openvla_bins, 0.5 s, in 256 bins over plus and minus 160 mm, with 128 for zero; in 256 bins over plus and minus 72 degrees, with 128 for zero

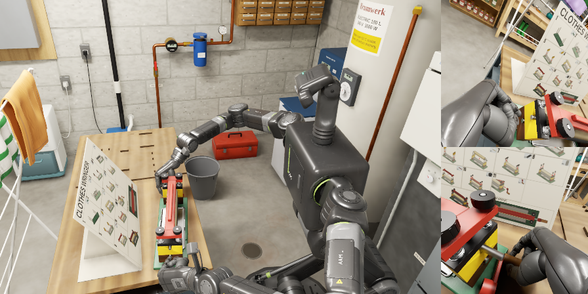R -221 186 1297, 8 99 8, -98 9 -19, 4, tips 15 33 124, 18 60 125, 6 44 69, -10 40 61, -21 40 55. L -150 337 948, -21 -13 97, 90 -40 14, 0, tips 21 -44 80, 18 -47 124, 6 -44 75, -10 -40 66, -23 -39 60. Base. Camera 881, 3 -84 -54

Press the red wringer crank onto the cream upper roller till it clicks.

125 106 152 137 127 130 0 129 128 128 128 128 128 128 128 125 128 129 125 127 129 126 128 128 128 128 128 128 0 128 128 128 128 128 128 128 128 128 128 128 128 128 128 128 128 128 128
